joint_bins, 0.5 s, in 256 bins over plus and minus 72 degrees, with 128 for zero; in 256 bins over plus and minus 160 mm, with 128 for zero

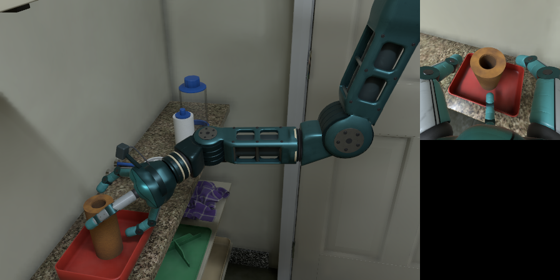R joints -22 8 80 77 -45 52, 542 294 100, 69 44 -57, 23 -88 -41, 108, tips 0 -65 152, 53 31 153, -53 31 153. Torso joints 803. Base. Camera 60 717 608, 43 -75 -50, -88 -47 -5

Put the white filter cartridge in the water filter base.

127 117 153 107 140 155 184 128 128 128 128 128 128 128 128 128 128 128 128 128
